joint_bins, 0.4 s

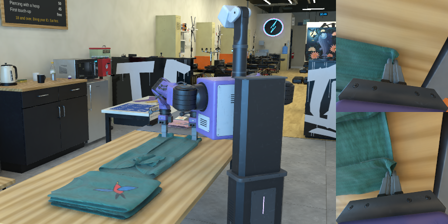R joints 96 13 66 79 81 81 -9, 520 -11 819, -4 4 -100, 73 -68 -5, 4. L joints 94 3 47 38 -28 -86 -82, 651 124 819, -3 3 -100, 73 -69 -5, 4. Torso joints 709. Base. Camera -1339 846 1346, 92 -34 -18, -35 -94 0

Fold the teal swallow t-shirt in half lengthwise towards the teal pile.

137 129 132 138 130 134 133 11 146 147 133 164 119 132 139 11 129 128 128 128
